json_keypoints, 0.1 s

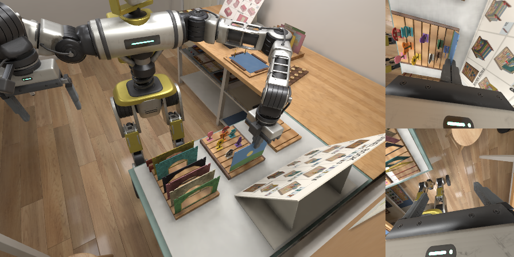R 298 -286 340, 0 0 -100, 0 -100 0, 110. L 473 273 143, 0 0 -100, 99 13 0, 0. Base. Camera 795 -110 700, -62 27 -73, 38 92 2
{"right": {"points": [298.0, -285.8, 459.7, 298.1, -220.7, 339.8, 298.1, -350.7, 339.6]}, "left": {"points": [472.8, 272.3, 263.1, 482.8, 273.9, 143.1, 462.6, 271.3, 143.1]}, "base": [0.0, 0.0, 0.000]}

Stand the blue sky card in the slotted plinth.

{"left": {"points": [472.7, 272.0, 259.9, 482.4, 273.5, 139.9, 462.6, 270.9, 140.0]}, "base": [-0.2, 0.0, 0.000]}
